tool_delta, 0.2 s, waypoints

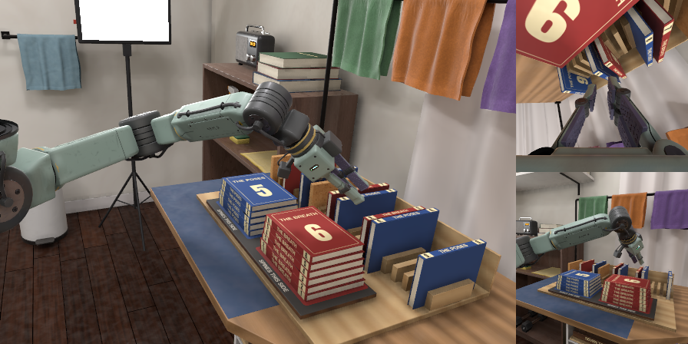R 206 328 762, 74 66 15, 10 -33 94, 19. Base. Camera 526, 2 36 93, 100 -5 0

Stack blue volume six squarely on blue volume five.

R489506517497507484500 B500500500
